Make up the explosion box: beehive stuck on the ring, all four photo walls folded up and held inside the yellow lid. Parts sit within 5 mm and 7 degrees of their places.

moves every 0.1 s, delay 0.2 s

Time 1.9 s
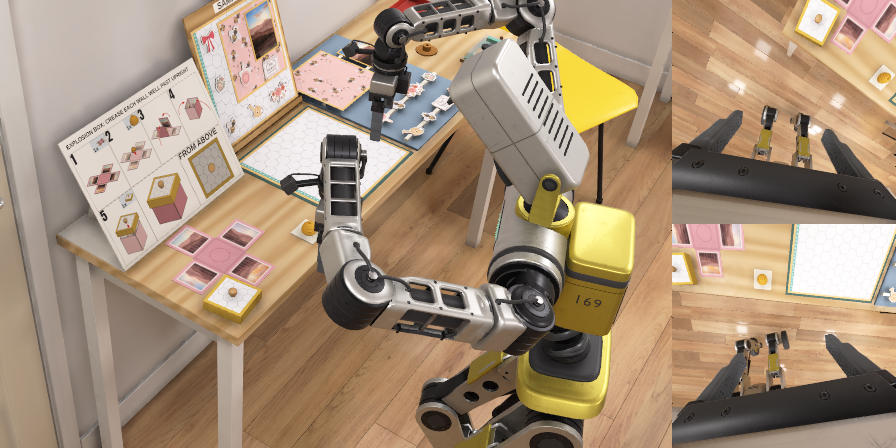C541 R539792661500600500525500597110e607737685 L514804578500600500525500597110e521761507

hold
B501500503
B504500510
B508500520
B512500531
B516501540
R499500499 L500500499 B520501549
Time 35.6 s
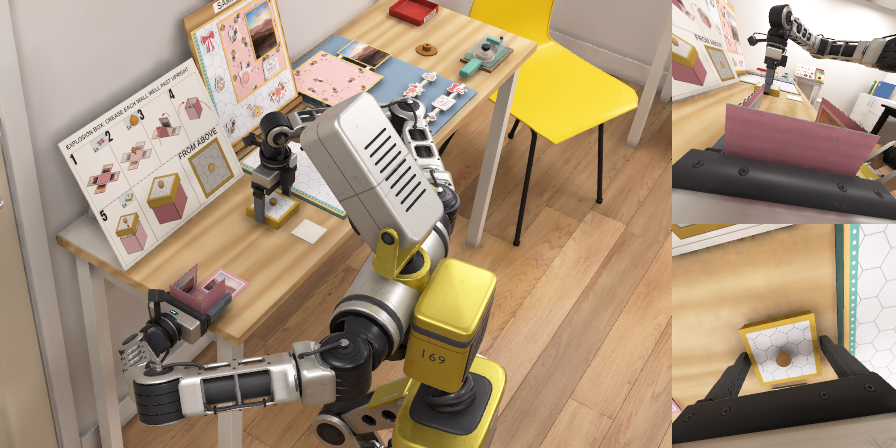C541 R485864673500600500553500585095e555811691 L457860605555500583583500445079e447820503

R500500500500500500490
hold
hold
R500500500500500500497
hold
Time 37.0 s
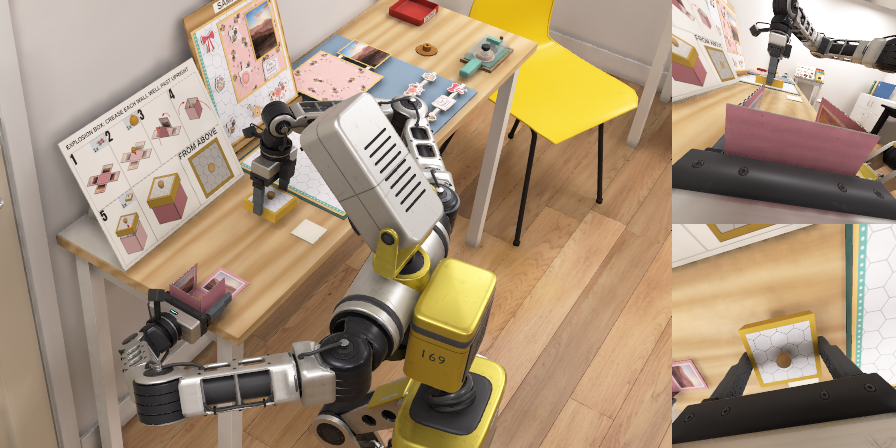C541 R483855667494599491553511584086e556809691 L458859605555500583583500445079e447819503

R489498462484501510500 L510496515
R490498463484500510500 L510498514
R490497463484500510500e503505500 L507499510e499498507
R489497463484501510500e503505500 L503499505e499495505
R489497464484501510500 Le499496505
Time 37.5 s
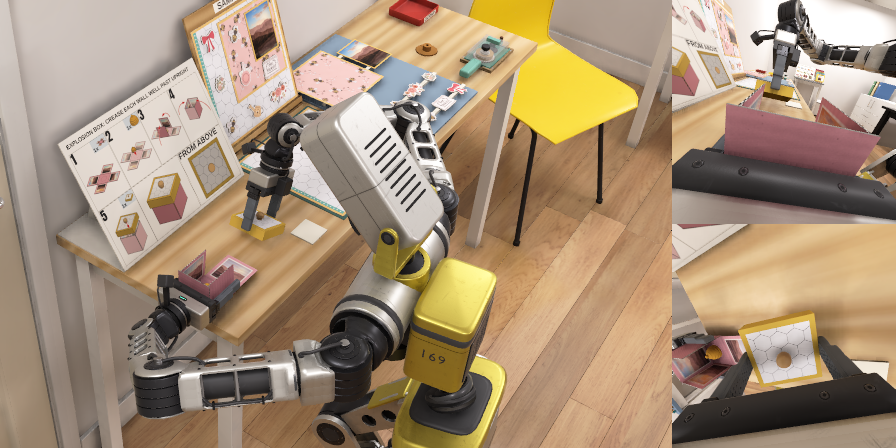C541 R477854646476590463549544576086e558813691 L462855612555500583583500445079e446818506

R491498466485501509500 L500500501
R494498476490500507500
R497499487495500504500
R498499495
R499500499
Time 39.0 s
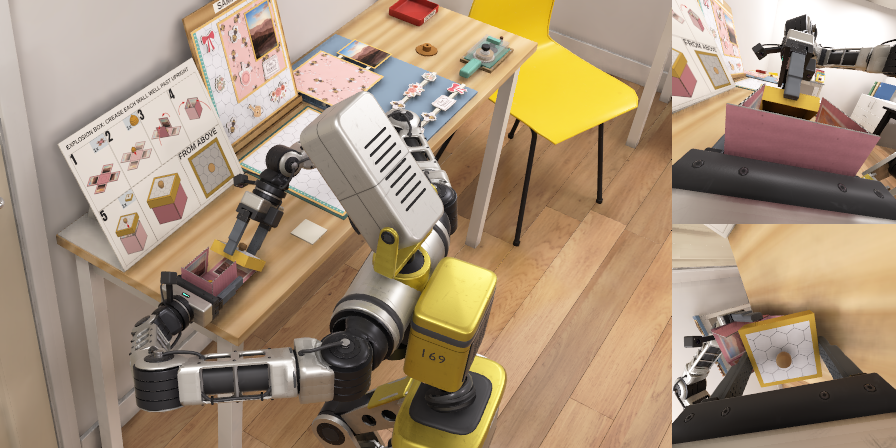C541 R469853622461571441539570559086e553818690 L462855613555500583583500445079e446817507

R493488490506500496500 L500509500
R491491487510500494500 L501508500
R490493484513500492500 L501506500
R489494483514500490500 L500504500
R489496482515500490500e456475477 L500503500
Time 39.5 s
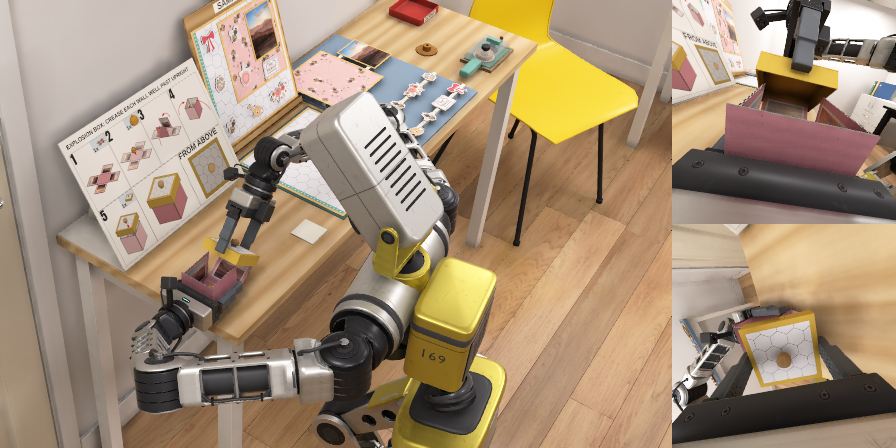C541 R465847617467580450544561567086e543813688 L463859613555500583583500445079e446819508

R490497484515500491500 L500501500500500500503
R494498491509500495500
R498499497503500498500
hold
hold
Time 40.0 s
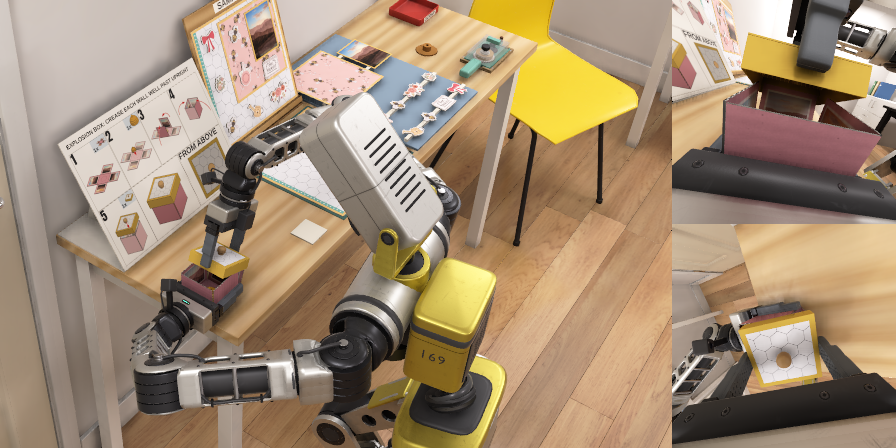C541 R461845610479593469551537578086e523803678 L463860613555500583583500445082e446820508

hold
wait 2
R495499493506500496500
R491498486512500492500
R490498484513500492500
R492499487510500494500
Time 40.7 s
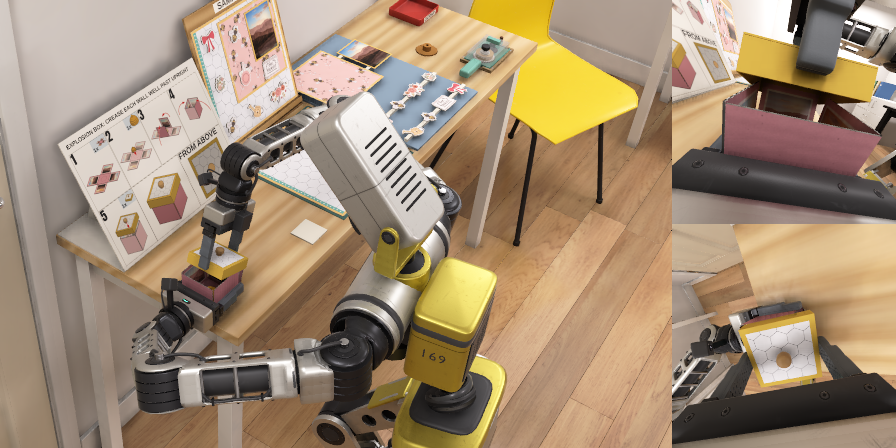C541 R459845608483595474552530580086e520801675 L463860613555500583583500445082e446820508

R495501493509500495500
R498502497509500495500
R499503498508500495500
R499503499507500495500
R500503500505500497500
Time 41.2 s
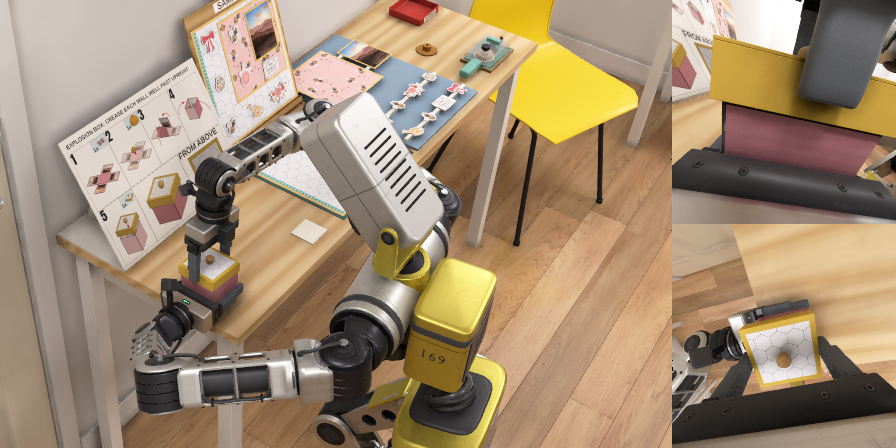C541 R456845603495600493555508583086e508795661 L463860613555500583583500445082e446820508

R501503501503500498500
hold
hold
hold
R500501500 L500500500
R500501500501500500490 L500500500500500500518
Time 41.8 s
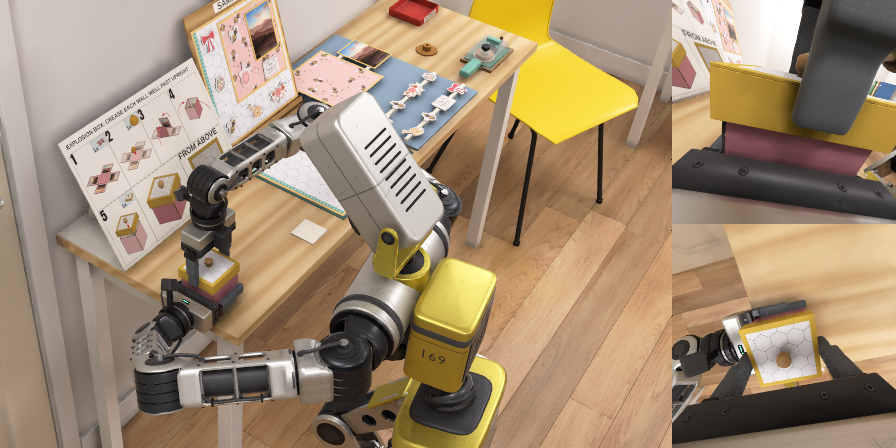C541 R456846603500600500555500584086e505794657 L463860613555500583583500445082e446820509

R500501500501500500490 L499500498
R500500500500500500500 L495499492
R500500500500500500504 L487499481
R500502500 L480498470
R500506499 L477498464
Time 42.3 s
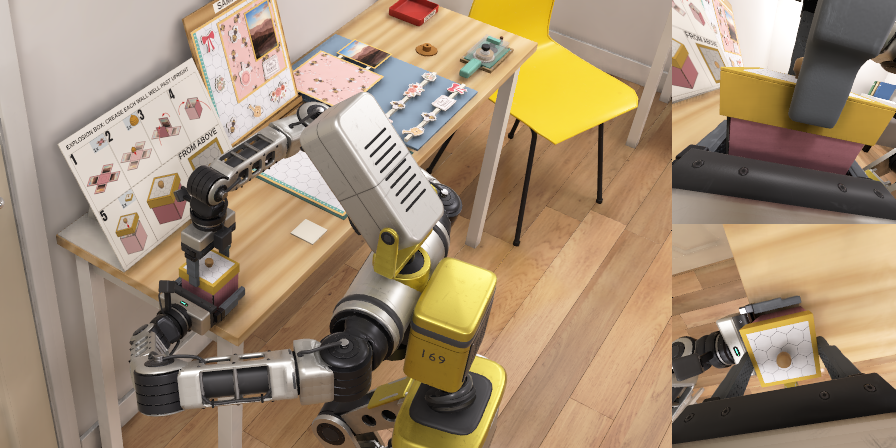C541 R456847603500600500555500584084e505794657 L461859610555499583583500445100e446820507

R500507500500500500514 L481498470
R500504500 L490499485
R500501500
hold
R500494500 L497500495500500500504
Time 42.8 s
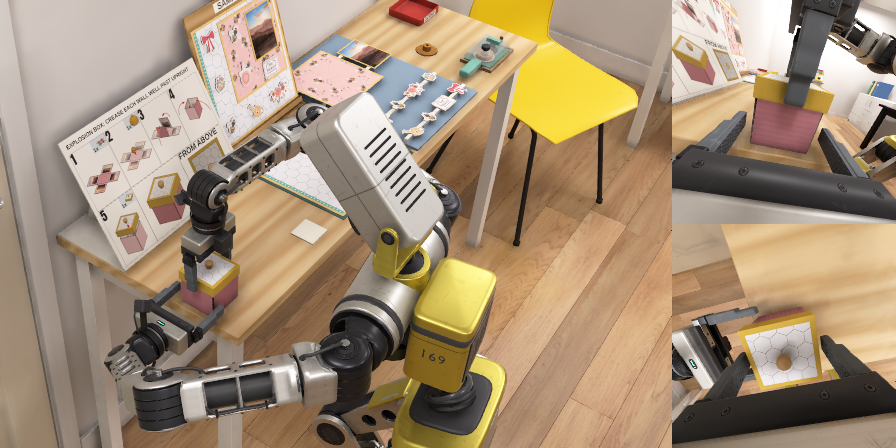C541 R456849603500600500555500584098e504795657 L452859597555500583583500445100e448817498

R500480500 L489499483
R500474500 L483497474500500500505
R500481500 L482496472e503494488
R499491500500500500460 L485497477e503493491
R499497500500500500460 L490498485
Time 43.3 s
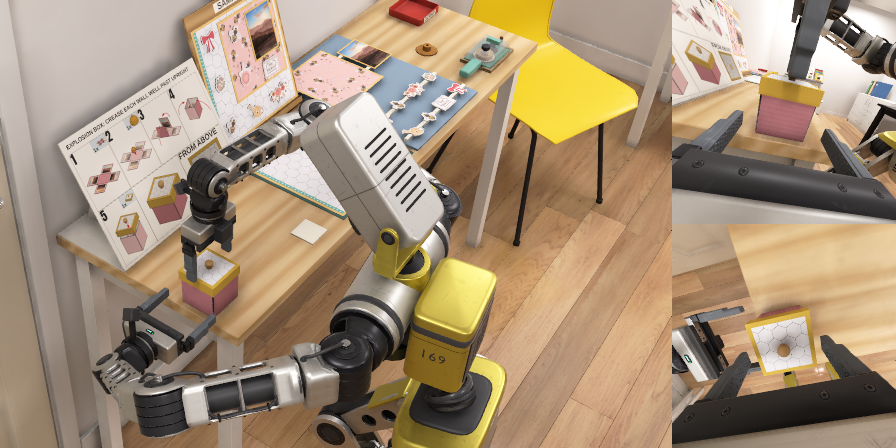C541 R456841603500600500555500584098e505792656 L447858589555500583583500445109e449817495

R500500500500500500460 L496499493
R500501500500500500460 L499501498
R500500500500500500460
hold
hold
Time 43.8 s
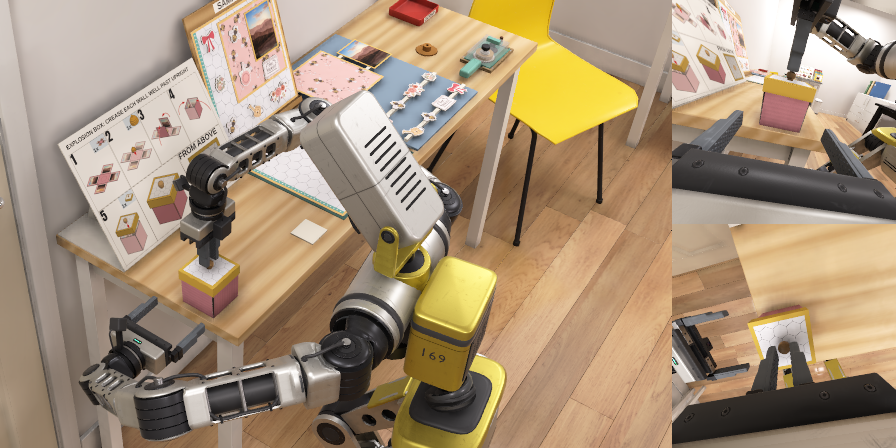C541 R456840603500600500555500584000e505791656 L443857584555500583583500445109e449815492

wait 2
R500503500
R500507500
R500509501
R500507501
R500504500
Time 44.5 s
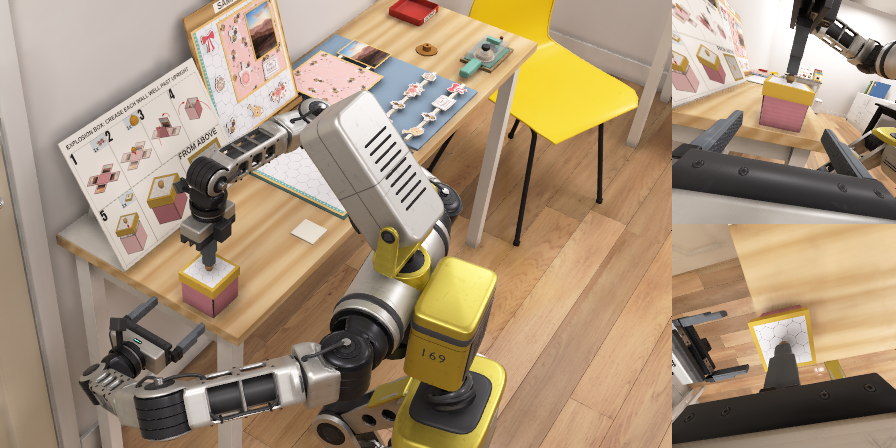C541 R456842603500600500555500584000e505792656 L443857584555500583583500445109e449815492

hold
hold
R500488500500500500536
R500473500500500500540
R500464499500500500540
R501466499500500499540
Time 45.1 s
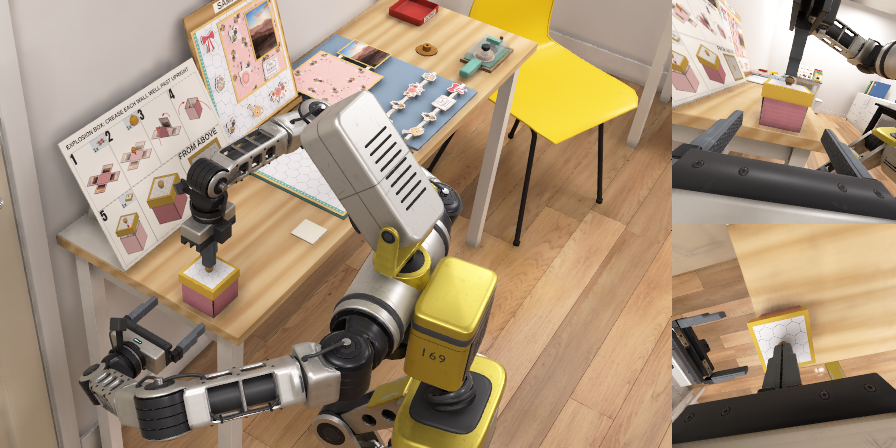C541 R456839603500600500555500584031e505790656 L443857584555500583583500445109e449815492

R500476500
R500487500
hold
hold
hold
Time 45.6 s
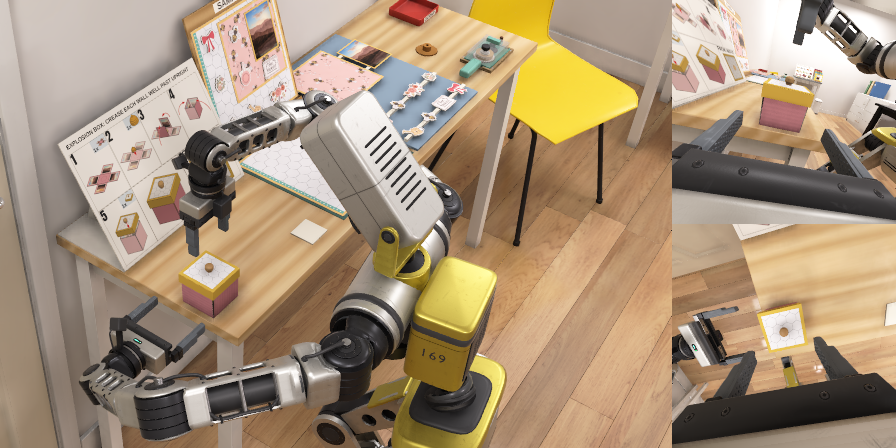C541 R456826603500600500555500584080e506785654 L443857584555500583583500445109e449815492

hold
hold
hold
hold
hold
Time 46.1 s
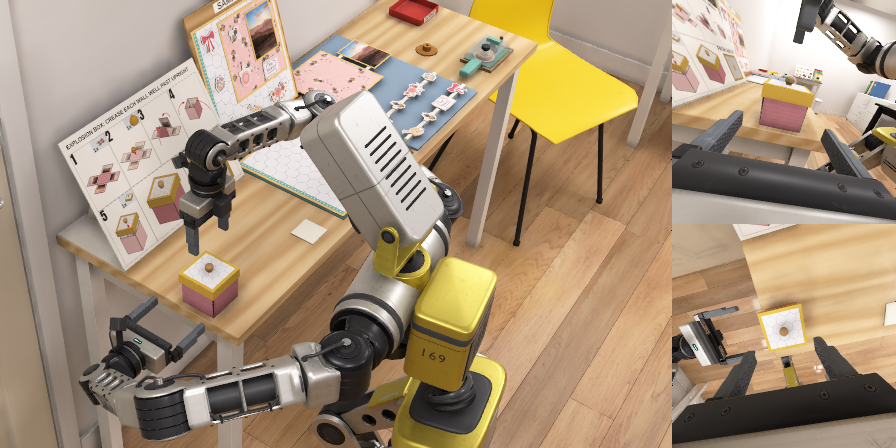C541 R456826603500600500555500584080e506785654 L443857584555500583583500445109e449815492

hold
hold
hold
hold
hold
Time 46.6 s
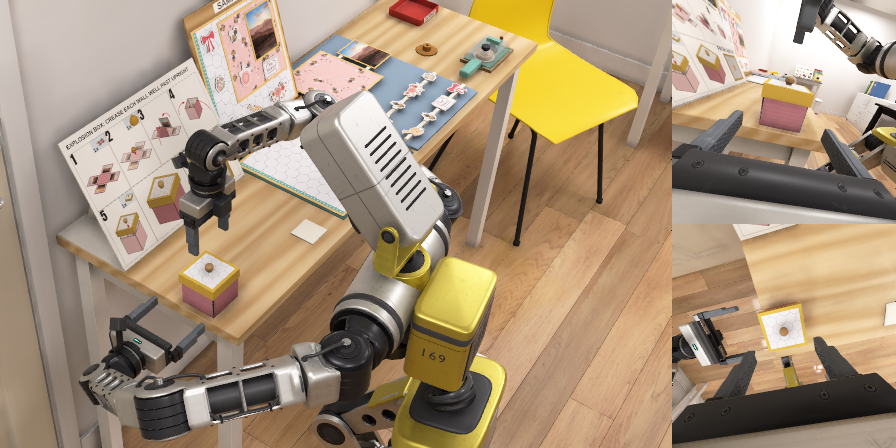C541 R456826603500600500555500584080e506785654 L443857584555500583583500445109e449815492

done
